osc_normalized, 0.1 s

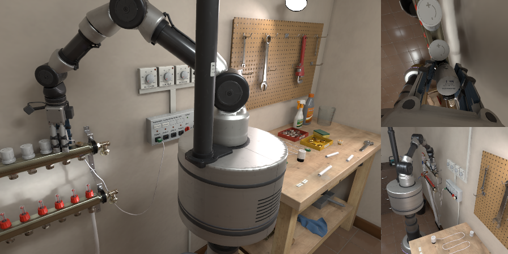R 450 405 306, 14 0 -99, 89 -44 13, 48. Camera -477 547 689, 73 -58 -36, -62 -79 2

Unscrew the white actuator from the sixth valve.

[0.000, 0.000, 0.000, 0.000, 0.000, 0.000, 0.22]
